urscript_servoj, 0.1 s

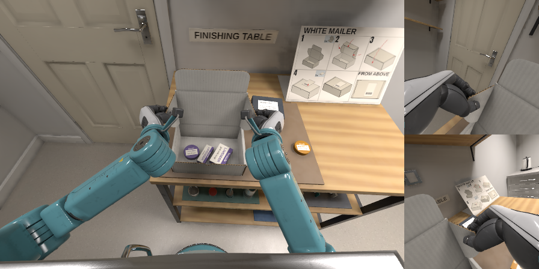R joints 4 5 -27 126 -39 -75 108, 488 -161 990, 76 33 -56, 40 -92 0, 0, tips 16 39 124, 22 52 126, 4 51 124. L joints 28 20 -54 119 -27 -87 130, 507 87 990, 70 -44 -56, -54 -84 0, 0, tips 16 -40 123, 21 -54 125, 4 -52 125. Torso joints 362. Base. Camera 123 -2 1408, 58 -1 -81, -2 -100 0
servoj([0.0711, 0.0796, -0.4635, 2.1993, -0.6816, -1.3107, 1.8829]) # right
rq_move(255) # right
set_thumb([0.016, 0.039, 0.124]) # right
set_index([0.022, 0.052, 0.126]) # right
set_middle([0.004, 0.051, 0.124]) # right
servoj([0.4842, 0.3546, -0.9429, 2.0765, -0.4694, -1.5264, 2.2753]) # left
rq_move(255) # left
set_thumb([0.016, -0.040, 0.123]) # left
set_index([0.021, -0.054, 0.125]) # left
set_middle([0.004, -0.052, 0.125]) # left
set_torso([0.362])
set_base([0.000, 0.000, 0.0000])

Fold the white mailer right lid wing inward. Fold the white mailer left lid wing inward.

servoj([0.0995, 0.0476, -0.5339, 2.1599, -0.7767, -1.3742, 1.9510]) # right
set_thumb([0.018, 0.053, 0.119]) # right
set_index([0.021, 0.043, 0.122]) # right
set_middle([0.004, 0.045, 0.121]) # right
servoj([0.4901, 0.2750, -0.9678, 2.0392, -0.5346, -1.6072, 2.2867]) # left
set_thumb([0.017, -0.052, 0.119]) # left
set_index([0.020, -0.044, 0.121]) # left
set_middle([0.005, -0.046, 0.122]) # left
set_base([0.000, 0.000, -0.0003])
